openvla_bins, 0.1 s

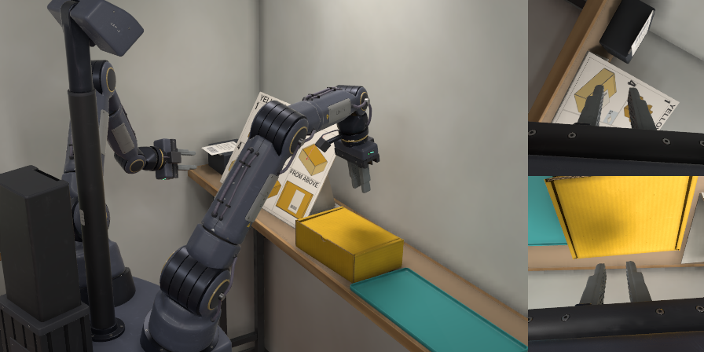R 233 21 1907, 18 86 47, -55 -31 78, 25. L -213 -46 2318, 67 2 74, -8 -99 9, 30. Base. Camera 939, -1 -93 -38

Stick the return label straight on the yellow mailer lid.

128 128 128 128 128 128 58 128 124 143 141 129 132 70 128 128 128
